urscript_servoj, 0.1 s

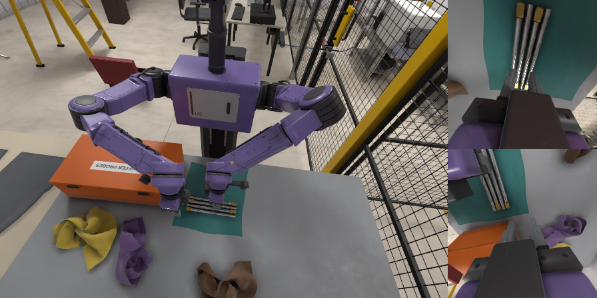R joints 103 26 82 92 -45 -106 10, 502 -53 998, -1 0 -100, 100 -2 -1, 32. L joints 128 18 45 112 -44 -61 -6, 427 69 918, 0 0 -100, -100 1 0, 29. Torso joints 747. Base. Camera 754 105 1657, -62 -5 -78, -13 99 4
servoj([1.7899, 0.4464, 1.4299, 1.6087, -0.7872, -1.8466, 0.1725]) # right
rq_move(169) # right
servoj([2.2334, 0.3135, 0.7860, 1.9509, -0.7699, -1.0684, -0.0972]) # left
rq_move(177) # left
set_torso([0.747])
set_base([0.000, 0.000, 0.0000])

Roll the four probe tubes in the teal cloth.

servoj([1.7239, 0.3932, 1.4160, 1.5911, -0.8767, -1.7752, 0.1758]) # right
servoj([2.2003, 0.3665, 0.7643, 1.8764, -0.7629, -1.1115, -0.1863]) # left
rq_move(171) # left
set_base([0.000, 0.000, 0.0001])
